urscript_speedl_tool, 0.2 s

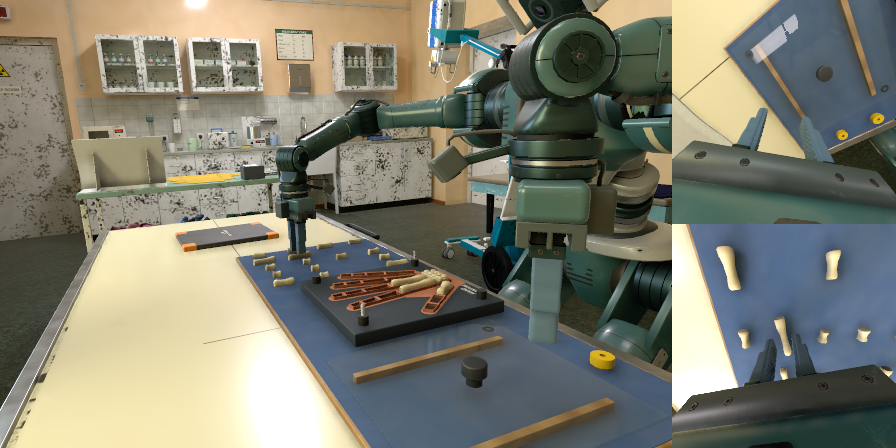R -103 268 1023, 0 100 -1, 55 -1 -84, 23. L 174 165 362, -1 100 0, 41 0 91, 46. Base. Camera 1034, -1 21 98, 100 4 0

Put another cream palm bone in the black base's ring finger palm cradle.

speedl(in_tool([-0.004, 0.001, 0.032, 0.02, -0.01, 0.00]), a=5) # right
rq_move(206) # right
speedl(in_tool([0.000, 0.000, 0.000, 0.00, 0.00, 0.00]), a=5) # left
rq_move(148) # left
set_base([0.000, 0.000, 0.00])
